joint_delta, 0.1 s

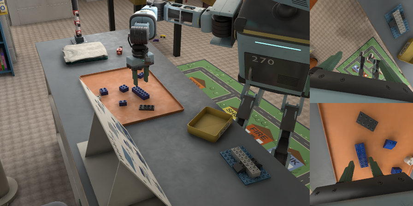R joints 106 97 -74 117 91 -87 -44, 369 -506 76, 1 1 -100, 90 -44 0, 43. L joints 151 48 -94 117 -66 97 -110, 428 204 235, 0 0 -100, 0 -100 0, 110. Torso joints 311. Base. Camera 1453 130 780, -74 -39 -55, -46 89 0

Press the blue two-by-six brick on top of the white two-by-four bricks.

R488500490500488519503500 B500500500
